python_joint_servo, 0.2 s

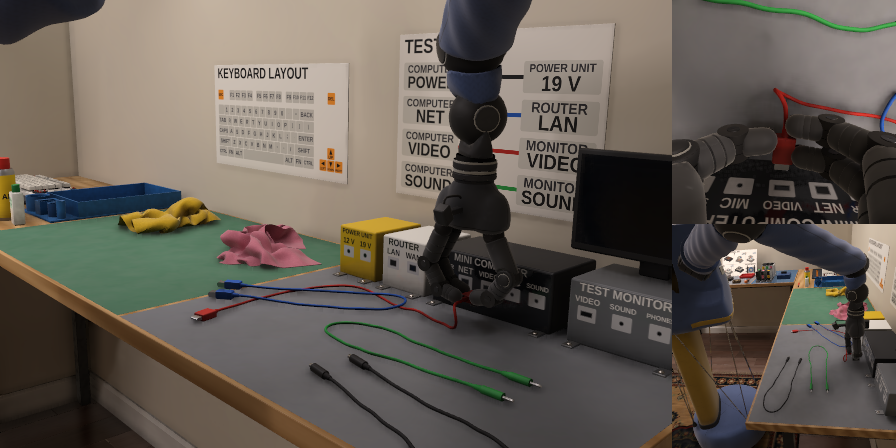R joints -39 113 21 111 -62 8 54, 624 -596 37, 4 2 -100, 32 95 3, 9, tips 0 -18 158, 15 11 159, -15 18 160. Torso joints 655. Base. Camera -323 -850 345, 88 43 -20, 44 -90 1
arm.servo_j([-0.686, 1.966, 0.362, 1.930, -1.081, 0.146, 0.934])
arm.gripper.move(0.009)
arm.move_thumb(0.000, -0.018, 0.158)
arm.move_index(0.015, 0.011, 0.159)
arm.move_middle(-0.015, 0.018, 0.160)
torso.move(0.655)
base.move(0.000, 0.000, 0.000)

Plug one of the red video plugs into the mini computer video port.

arm.servo_j([-0.688, 1.967, 0.362, 1.928, -1.077, 0.143, 0.929])
arm.gripper.move(0.000)
arm.move_thumb(0.000, 0.002, 0.146)
arm.move_index(0.015, -0.005, 0.150)
arm.move_middle(-0.015, 0.000, 0.151)
